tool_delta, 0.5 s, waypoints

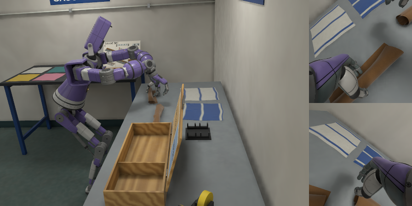R 5 666 1880, -11 99 1, 99 11 -10, 22, tips 15 28 124, 21 65 126, 4 65 126, -13 66 121. L -74 738 2080, -50 87 6, -86 -50 9, 45, tips 15 -17 124, 21 -77 125, 4 -77 125, -12 -76 122. Base. Camera 1628, -2 37 93, 100 6 0

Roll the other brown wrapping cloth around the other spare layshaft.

R500500500500500500499t500499500i500500500m500501499r500500500 L500501494502501499499t500501500i500501500m500501500r500500500
